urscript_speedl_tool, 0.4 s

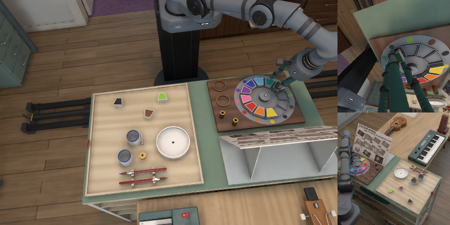R 411 823 603, -19 94 28, 54 33 -77, 44. Base. Camera 880, -6 87 50, 100 7 0

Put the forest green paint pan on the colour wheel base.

speedl(in_tool([-0.002, 0.006, 0.014, 0.00, 0.00, 0.00]), a=5)
rq_move(137)
set_base([0.000, 0.000, 0.000])
